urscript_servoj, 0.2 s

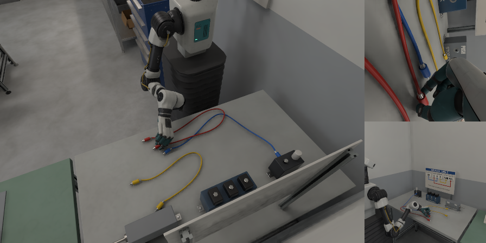R joints -2 21 121 -15 -73 -8, 429 -409 873, 10 -63 -77, 100 7 7, 6, tips 12 33 125, 15 64 127, 6 44 75, -10 40 66, -21 39 59. Torso joints 317. Base. Camera 930 -506 1700, -55 24 -80, 44 90 -3
servoj([-0.0353, 0.3634, 2.1110, -0.2682, -1.2715, -0.1344])
rq_move(240)
set_thumb([0.012, 0.033, 0.125])
set_index([0.015, 0.064, 0.127])
set_middle([0.006, 0.044, 0.075])
set_ring([-0.010, 0.040, 0.066])
set_little([-0.021, 0.039, 0.059])
set_torso([0.317])
set_base([0.000, 0.000, 0.0000])

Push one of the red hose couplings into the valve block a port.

servoj([-0.0379, 0.3675, 2.1109, -0.2614, -1.2784, -0.1314])
rq_move(255)
set_thumb([0.015, 0.039, 0.125])
set_index([0.017, 0.052, 0.126])
set_base([0.000, 0.000, -0.0002])
